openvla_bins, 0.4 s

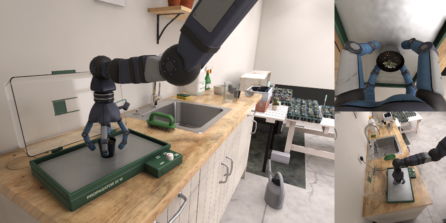R -198 112 704, -3 96 29, 18 29 -94, 70, tips 0 -43 147, 44 0 147, 0 43 147, -43 0 147. Base. Camera 388, 3 -96 -29

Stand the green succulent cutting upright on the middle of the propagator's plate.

129 111 123 128 128 128 142 128 122 128 134 128 128 128 134 128 122 128 128 128 128 128
